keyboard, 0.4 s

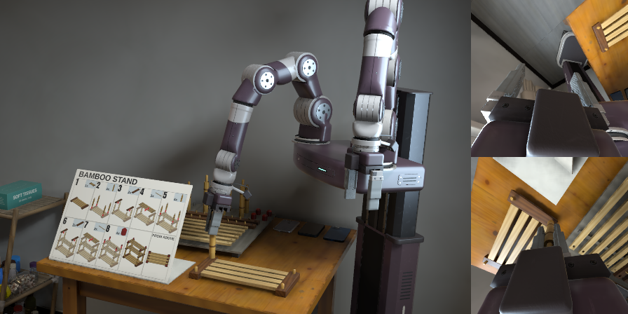R -50 579 1744, -19 98 -8, -40 0 92, 19. L 326 363 1380, 0 100 -1, -34 1 94, 94. Base. Camera 695, 1 19 98, 100 -5 0

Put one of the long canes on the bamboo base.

R> a1 f2 z21
